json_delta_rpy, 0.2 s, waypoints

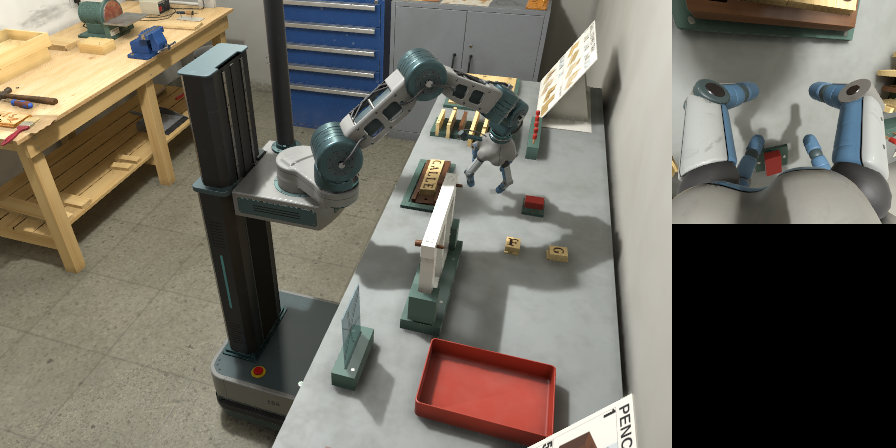R 535 243 886, -12 30 -95, 70 70 14, 92, tips 0 -56 158, 56 0 157, 0 55 157, -56 0 157. Base. Camera 608 -1211 1758, -28 75 -60, 94 33 -3

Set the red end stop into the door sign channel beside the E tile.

{"arm": {"position": {"x": 59.1, "y": 9.8, "z": -0.9}, "rotation": {"roll": -0.4, "pitch": -3.5, "yaw": -0.9}, "grip": 0.58, "thumb": {"thumb_x": 0.0, "thumb_y": -0.2, "thumb_z": 0.0}, "index": {"index_x": 0.8, "index_y": 0.0, "index_z": 0.0}, "middle": {"middle_x": 0.0, "middle_y": 0.4, "middle_z": 0.0}, "ring": {"ring_x": 0.2, "ring_y": 0.0, "ring_z": 0.0}}, "base": {"forward": 0.2, "left": 0.0, "turn_left": 0.0}}
